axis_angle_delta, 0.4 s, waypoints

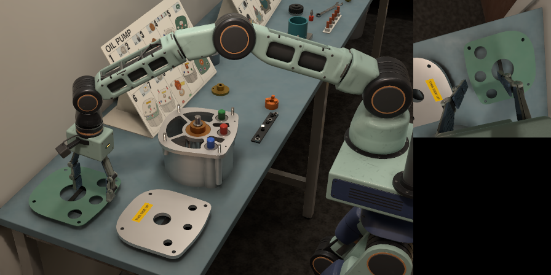R 654 288 56, 7 1 -100, 100 -1 7, 84. Base. Camera -125 1283 1101, 34 -73 -59, -91 -42 -1

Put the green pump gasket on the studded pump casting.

position: -0.2 0.1 -2.5
base: 0.0 0.0 0.0
